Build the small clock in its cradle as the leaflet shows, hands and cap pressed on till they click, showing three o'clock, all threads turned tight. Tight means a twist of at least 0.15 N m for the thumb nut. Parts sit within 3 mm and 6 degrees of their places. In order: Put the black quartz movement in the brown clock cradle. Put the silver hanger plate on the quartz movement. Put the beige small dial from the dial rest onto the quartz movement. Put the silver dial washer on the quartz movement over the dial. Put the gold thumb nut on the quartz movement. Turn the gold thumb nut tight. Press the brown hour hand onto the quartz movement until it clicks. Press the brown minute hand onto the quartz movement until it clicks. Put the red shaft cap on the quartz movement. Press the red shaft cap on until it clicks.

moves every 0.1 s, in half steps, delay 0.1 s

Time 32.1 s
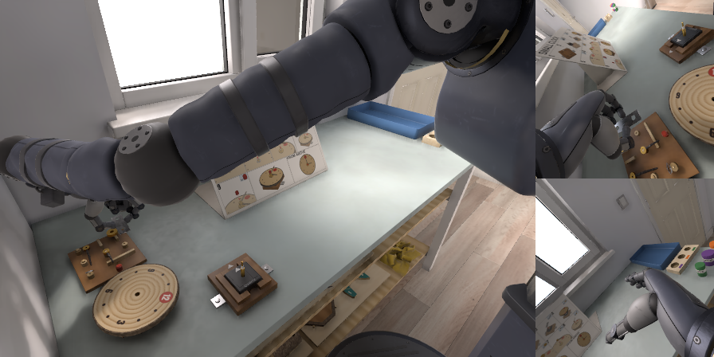C531 R639559450407530522524503597096t515488623i521606624m504606625r487607622l472604602e702569343 L423599370498600502421499438009t517470607i518438608m507455564r490458558l478459552e469536321

L563440504485526484500
L580452491491522486500e509486456
L594476477497512493500e531506429
L601496468503504497500e554532416
L599514462509496501500
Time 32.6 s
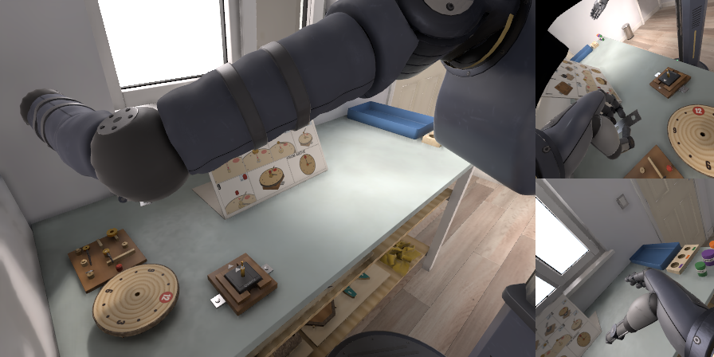C531 R639560450407530522524503597096t515488623i521606624m504606625r487607622l472604602e702569343 L442587369506599492411502454009t517470607i518438608m507455564r490458558l478459552e472534312

L597526461510490505500
L593536463511484507500
L589544464511484507500e607552432
L588548467509482507500e611546443
L585550470507482508500
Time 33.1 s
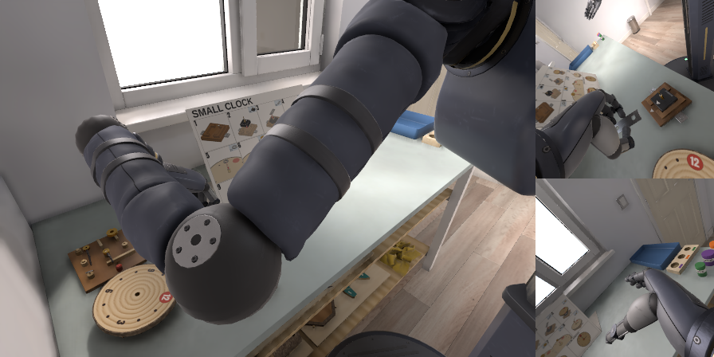C531 R639559450407530522524503597096t515488623i521606624m504606625r487607622l472604602e702569343 L470595358501600502417501444009t517470607i518438608m507455564r490458558l478459552e502550287

L576548474507484508500
L561542479507486506500
L538534488503490503500
L517528494
L504516499500500500500
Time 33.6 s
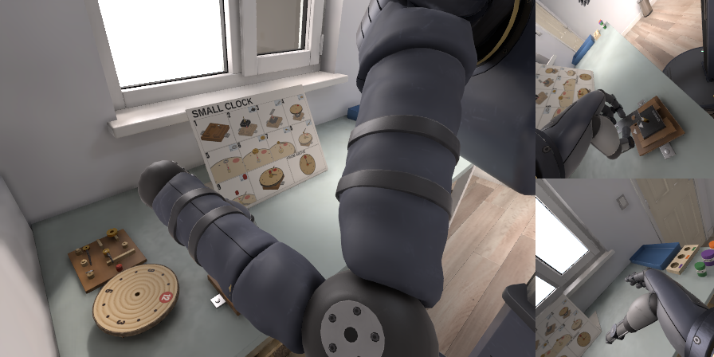C531 R639560450407530522524503597096t515488623i521606624m504606625r487607622l472604602e702569343 L486607352494600506425500434009t517470607i518438608m507455564r490458558l478459552e521554280

hold
hold
hold
hold
hold
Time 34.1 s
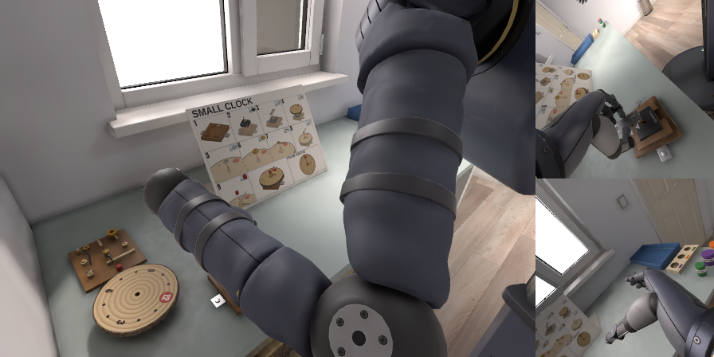C531 R639560450407530522524503597096t515488623i521606624m504606625r487607622l472604602e702569343 L486608352494600506425500434009t517470607i518438608m507455564r490458558l478459552e521554280

L499500498500496500500
L497504499500492500500
L500514500
L500522500
L500522500
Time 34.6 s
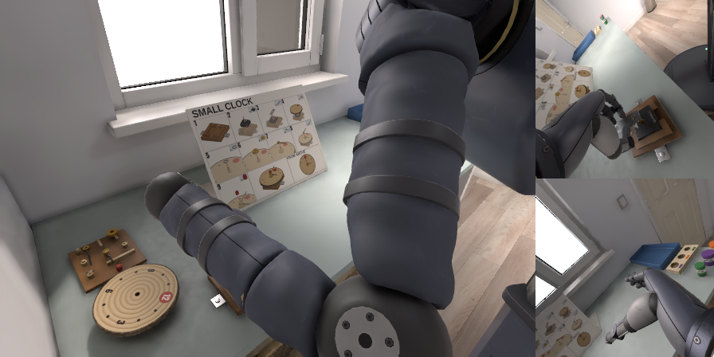C531 R639560450407530522524503597096t515488623i521606624m504606625r487607622l472604602e702569343 L486610352494600506427500432009t517470607i518438608m507455564r490458558l478459552e523555281

L498518501
hold
L498502501
L500500500
L501502497
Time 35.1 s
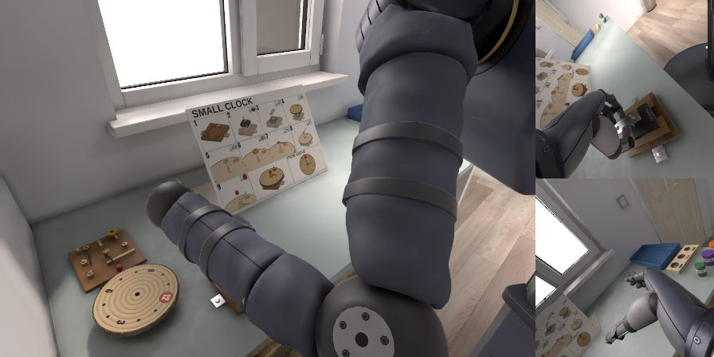C531 R639560450407530522524503597096t515488623i521606624m504606625r487607622l472604602e702569343 L485613352494600506427500432009t517470607i518438608m507455564r490458558l478459552e523556281

L503502497
L504500500
L501500504
hold
L496502501
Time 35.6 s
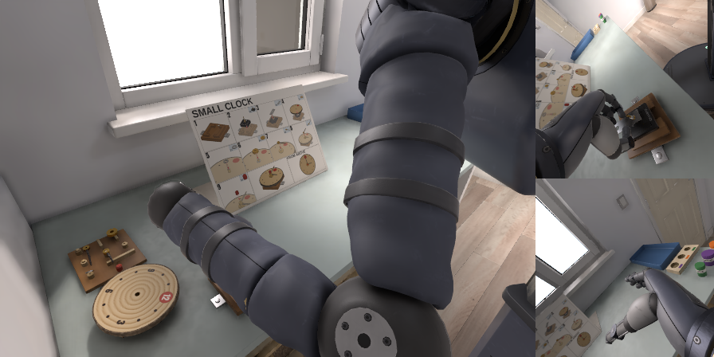C531 R639560450407530522524503597096t515488623i521606624m504606625r487607622l472604602e702569343 L486613352494600506427500432009t517470607i518438608m507455564r490458558l478459552e523556281

L496500500
L499500498
L503500497
L504502499
L503502501
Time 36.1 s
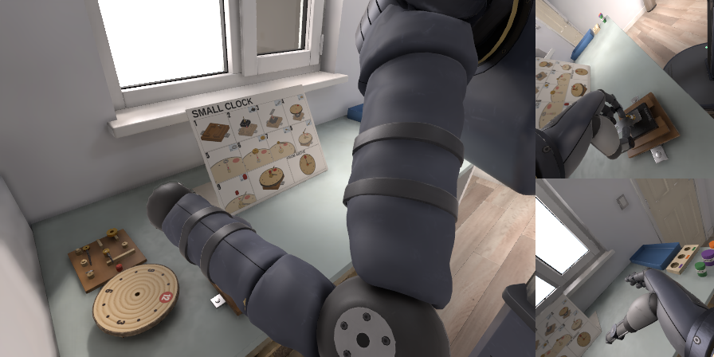C531 R639560450407530522524503597096t515488623i521606624m504606625r487607622l472604602e702569343 L485614352494600506427500432009t518470607i518438608m507455564r490458558l478459552e523556281

L501500502
L498500501
L498502501
hold
L500502500
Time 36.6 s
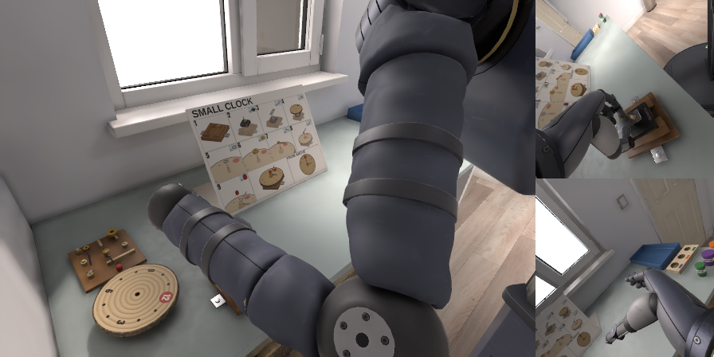C531 R639560450407530522524503597096t515488623i521606624m504606625r487607622l472604602e702569343 L485614352494600506427500432009t518470607i518438608m507455564r490458558l478459552e523556282

hold
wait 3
L500506500
L500514500
L500518500
L500516500t500498498i501504498
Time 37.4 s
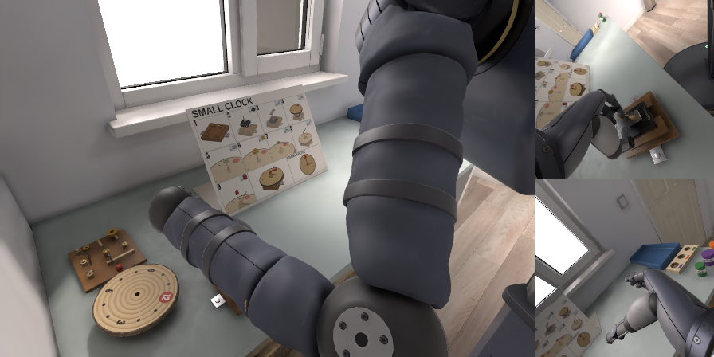C531 R639560450407530522524503597096t515488623i521606624m504606625r487607622l472604602e702569343 L485616352494600506427500432009t518470607i518438608m507455564r490458558l478459552e523557282

Lt500499499i500501499
L500502500t500501500i500499500
Lt500503500i500498500
Lt500504500i500496500
Lt499505500i499495500
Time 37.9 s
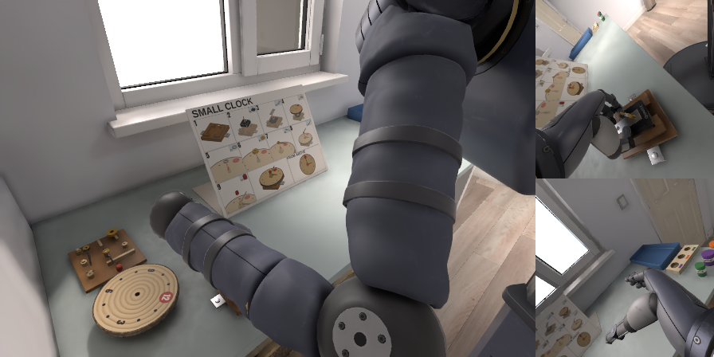C531 R639560450407530522524503597096t515488623i521606624m504606625r487607622l472604602e702569343 L485618352494600506427500432010t518471607i518437608m507455564r490458558l478459552e523557282

Li498492500m500501504r500500503l500502502
Li498493500m500500506r500500504l501502503
Lm500500506r500501503l501501505
Li499497500m500500505r500500502
L500498500m500501504r500500502l500500503
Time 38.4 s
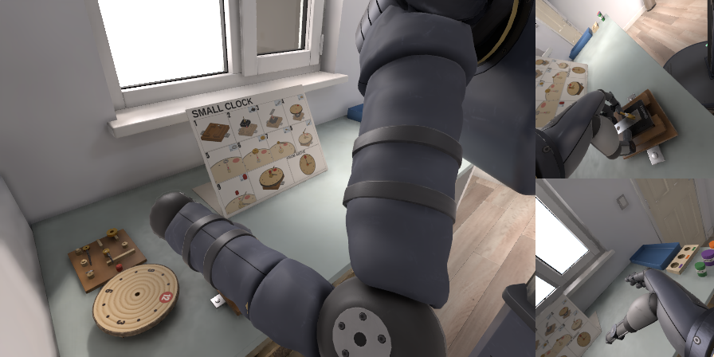C531 R639560450407530522524503597096t515488623i521606624m504606625r487607622l472604602e702569343 L485618352494600506427500432019t517476607i517428607m507456571r490459561l479461556e523557282

L500492500i499500501
L500482500i500502500r499500502l500500502
L500464500i500503500r499500502
L500450500r500500502
L500444500r500501501
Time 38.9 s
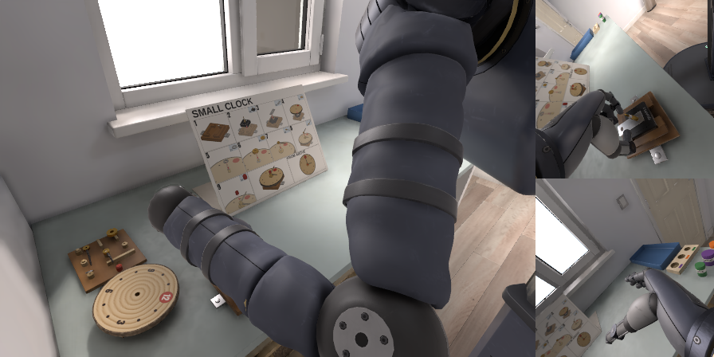C531 R639560450407530522524503597096t515488623i521606624m504606625r487607622l472604602e702569343 L485614352494600506427500432019t517476607i517429608m507457574r490459564l479461559e523556281

L500446500r500501501e504500499
L500460500r500501501e509514507
L500478500e507514508
L500490500e504508505
hold
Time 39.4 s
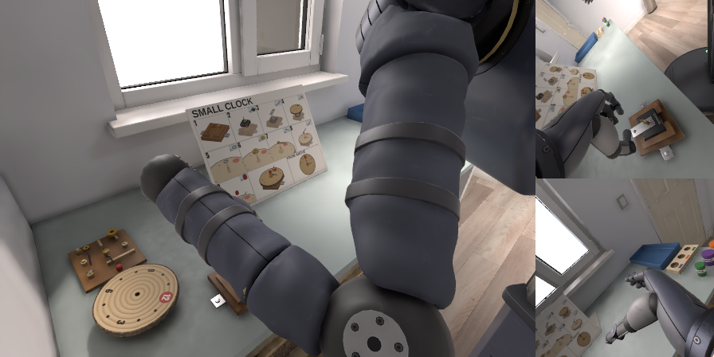C531 R639560450407530522524503597096t515488623i521606624m504606625r487607622l472604602e702569343 L485602352494600506427500432018t517476607i517430608m507457574r490460566l479461560e524556281

hold
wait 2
Lt500501501i500499502m500500501
Lt501506508i500492511m499499512
Lt501518516i501479517m498486535
Lt501529515i504471513m499463546
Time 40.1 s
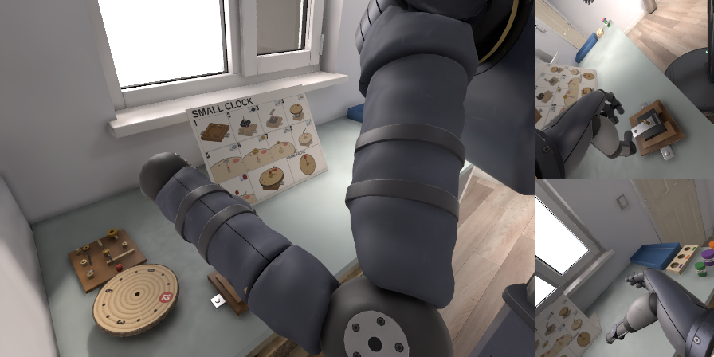C531 R639560450407530522524503597096t515488623i521606624m504606625r487607622l472604602e702569343 L485601352494600506427500432025t517480612i516423616m506457582r490460566l479461560e524556281

Lt499528507i505479505m501443535
Lt498516500i506491500m502454515
Lt498507499i504495499m501473502
hold
hold
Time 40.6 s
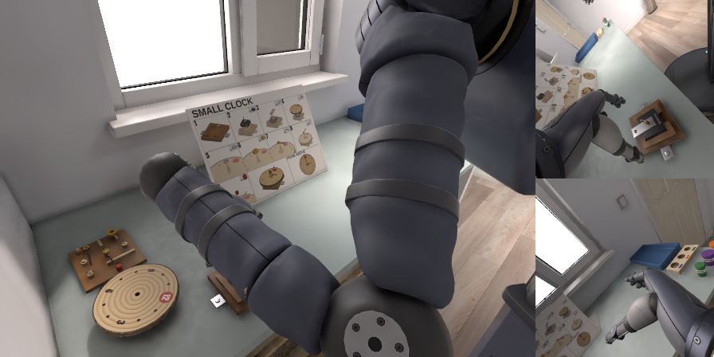C531 R639560450407530522524503597096t515488623i521606624m504606625r487607622l472604602e702569343 L485601352494600506427500432096t516511623i523396625m506396626r490460566l479461560e524556281

hold
L497500499501500502500t499490502i500505501m500505500
L497500499500502504500t499483502i500512501m500511500
L494500496497506510500t500485501i500510500m500512500
L490500495497510514500t500490500m500511500
L487500494495514521500t500491499i500507499m500512500
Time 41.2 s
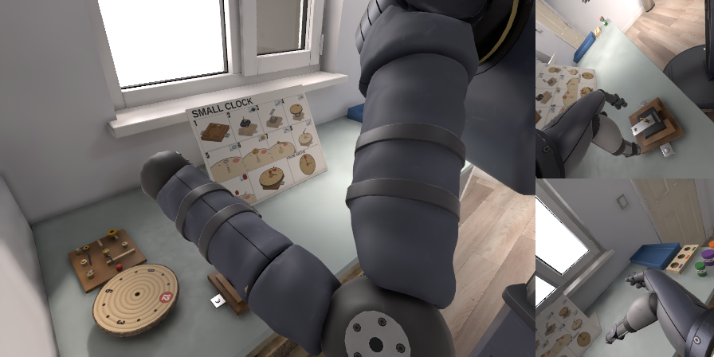C531 R639560450407530522524503597096t515488623i521606624m504606625r487607622l472604602e702569343 L484601352490599505426496433076t515497625i523408627m506404625r490460566l479461560e524556281

L484500491495516526500t500489500i500510500m500512500
L481500490493518526500t500489500i500511500m500512500e506502500
L481500488491518527500t500490500i500511500m500512500e511514507
L479500491490518530500t500491500i500511500m500512500e509506501
L481502490488518530500t500491500i500512500e504494494
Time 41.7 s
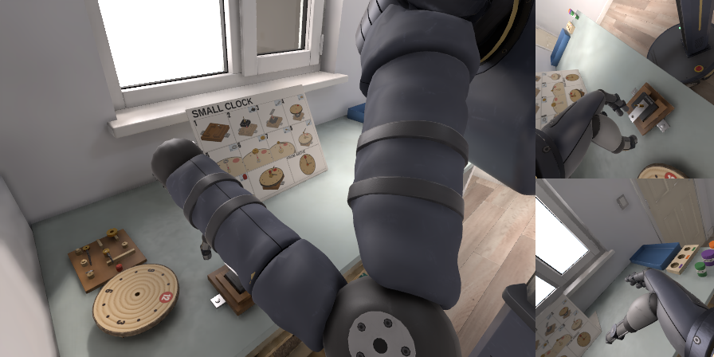C531 R639560450407530522524503597096t515488623i521606624m504606625r487607622l472604602e702569343 L479601349469595503419475446045t515482625i524421626m506423626r490460566l479461560e524556281

L481502488487518528500t500497500i500506500m500506500e508500499
L481502488487516528500t500496500i500505500e515512505
L479502491485516529500t500496499i500503499m500503499r500500499l500500499e511506502
L479502491483516530500t500498500i500502500m500501500r500499500l501500500e502494495
L479502489483516528500r500500501e501490491
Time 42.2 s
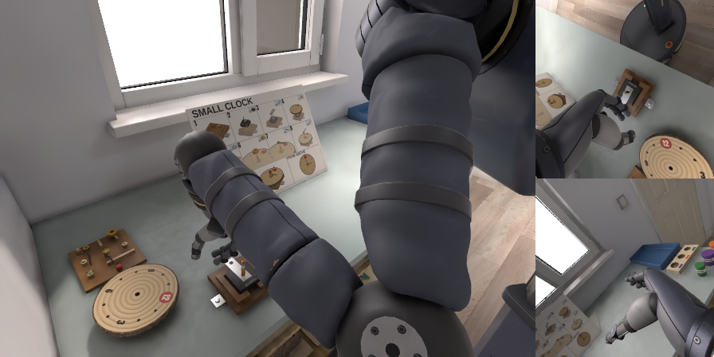C531 R639560450407530522524503597096t515488623i521606624m504606625r487607622l472604602e702569343 L472601346444583499423447464025t515473625i524433626m506433625r490460566l479461560e527556280

L481504488483514528500r500500501e510502498
L481504488483512528500e517512506
L481502490482512526500e514510503
L482502492483510523500
L485502493486508520500
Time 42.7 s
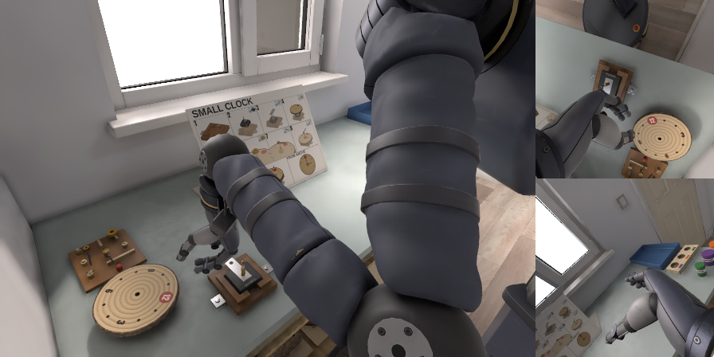C531 R639560450407530522524503597096t515488623i521606624m504606625r487607622l472604602e702569343 L466602343424564496437424485024t515473625i524434626m506433626r490460566l479461560e529557280

L487502494489508517500
L490500495492506512500
L494500496495502508500
L497502499496502506500
hold
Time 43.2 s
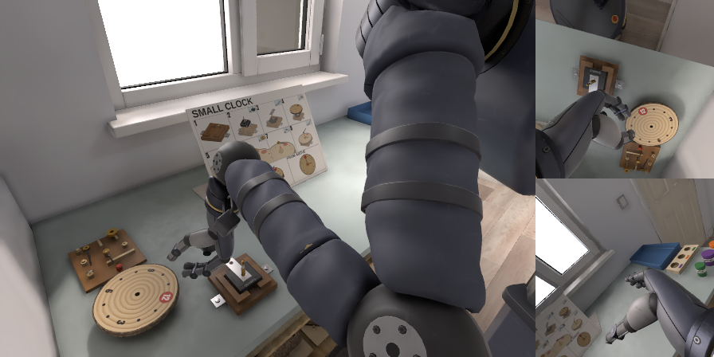C531 R639560450407530522524503597096t515488623i521606624m504606625r487607622l472604602e702569343 L462601341415552495448415496024t515473625i524434626m506433626r490460566l479461560e529556279

hold
L499500498
hold
hold
hold
L498502488499506498500
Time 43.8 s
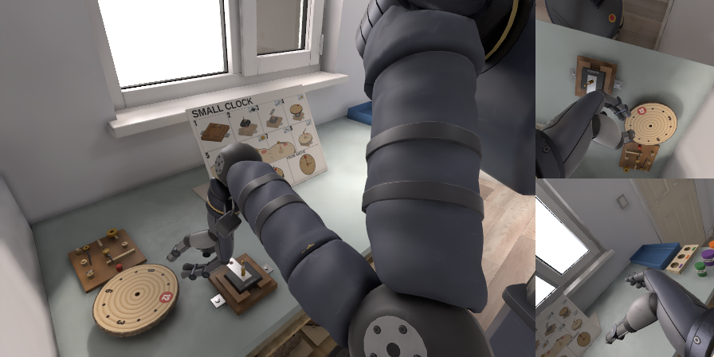C531 R639560450407530522524503597096t515488623i521606624m504606625r487607622l472604602e702569343 L462602341414551495449414497024t515473625i524434626m506433626r490460566l479461560e529555279

L496504474499514498500
L495508453499524498500
L494512438501530497500e537430452
L493514436502532499500e543436460
L492520445501528502500e550468479
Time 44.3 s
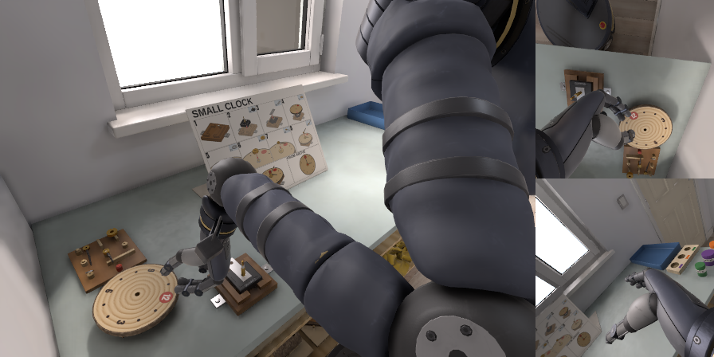C531 R639559450407530522524503597096t515488623i521606624m504606625r487607622l472604602e702569343 L461604332416553509447415506024t515473625i524434626m506433626r490460566l479461560e534544271

L492538467499518503500e536502499
L493552488e514520510
L491548499500502500500e498524511
L486536503
L481518505
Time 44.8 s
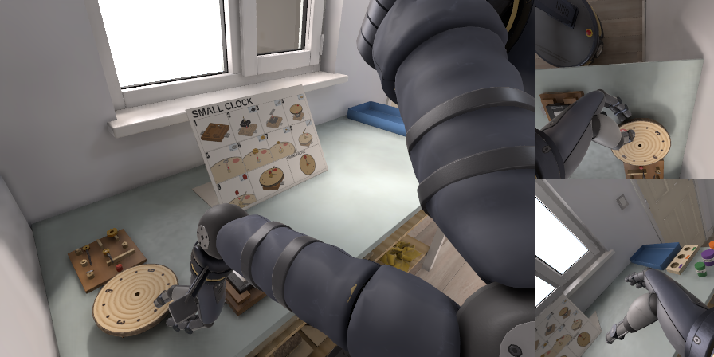C531 R639560450407530522524503597096t515488623i521606624m504606625r487607622l472604602e702569343 L459614325417552521450414513024t515473625i524434626m506433626r490460566l479461560e540544270

L477506507
L477500507
L481500505
hold
L496498501
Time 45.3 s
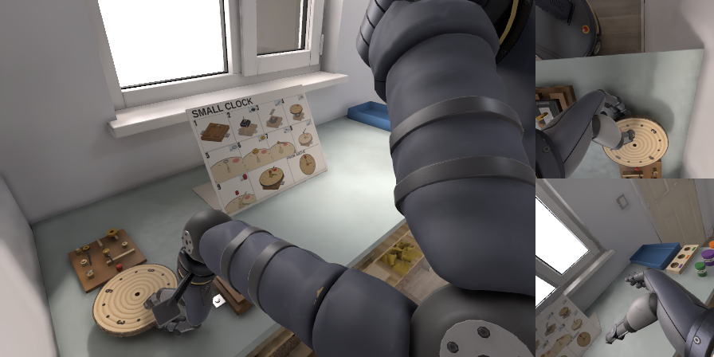C531 R639560450407530522524503597096t515488623i521606624m504606625r487607622l472604602e702569343 L453616327417552521450415513024t515473625i524434626m506434626r490460566l479461560e535546272

hold
L500500500t500494500i500506500m500506500
hold
Lt500494500i500507500m500506500
Lt500494500i500507500m500506500
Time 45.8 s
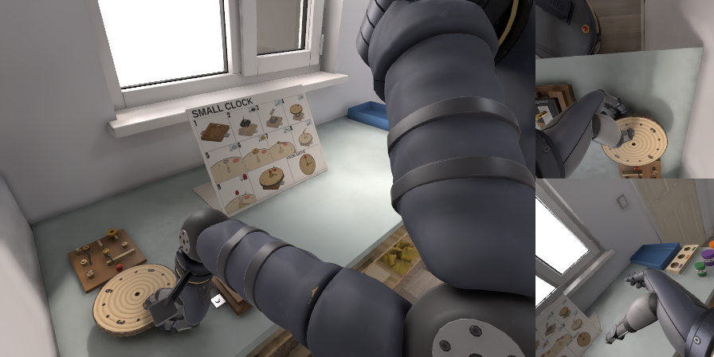C531 R639560450407530522524503597096t515488623i521606624m504606625r487607622l472604602e702569343 L453616327417552521450415513016t515469625i524438626m506438626r490460566l479461560e534546272

Lt500495500i500507500m500506500
Lt500497499i500503499m500502499
Lt502481493i498509496m500507496r500500498l500500499
Lt504466484i496516493m499514492r500500497l500500497
Lt506458476i495521490m499519489r500500497
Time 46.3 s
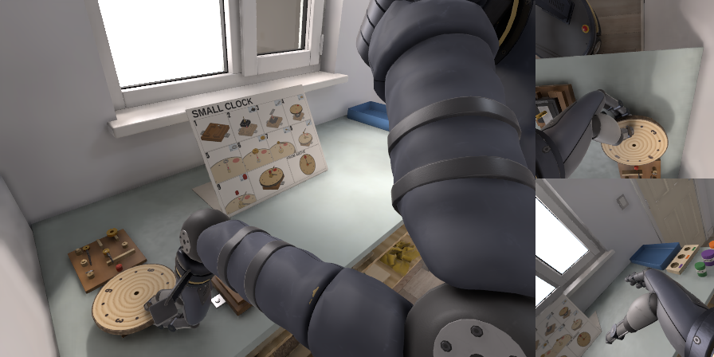C531 R639560450407530522524503597096t515488623i521606624m504606625r487607622l472604602e702569343 L453616327417552521450414513008t515466625i524443626m506442626r490460566l479461559e534546272

Lt506460477m499519488r500500497l501500497
Lt506460477i494522489m500520488r500500497
Lr500500497l501500498
Lr500500497l500500498
hold
